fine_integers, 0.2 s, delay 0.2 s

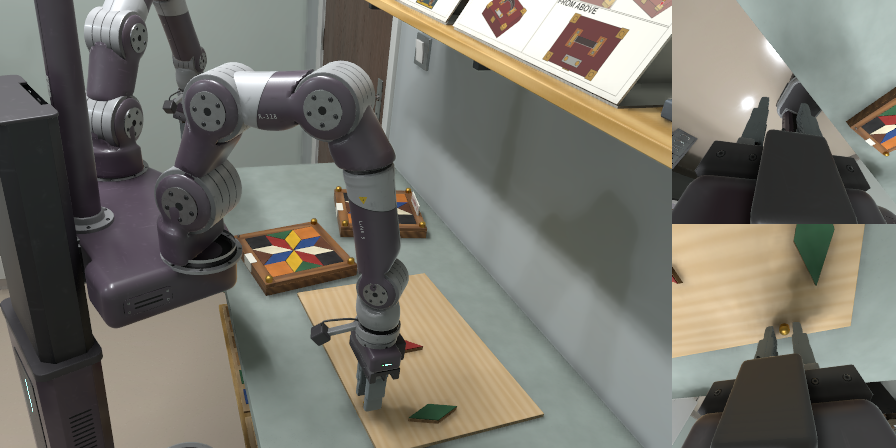R 222 -444 34, 0 1 -100, -34 -94 -1, 25. L 325 369 160, 1 0 -100, 30 -95 0, 42. Base. Camera -314 -972 756, 56 67 -48, 79 -61 6
22157,-44400,3362,-30893,5381,-26,2500,32497,36912,15970,31027,4726,192,4194,0,0,0

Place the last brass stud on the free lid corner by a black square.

22156,-44401,2335,-30896,5386,-34,2500,32494,36921,15967,31028,4726,190,4194,-9,21,0
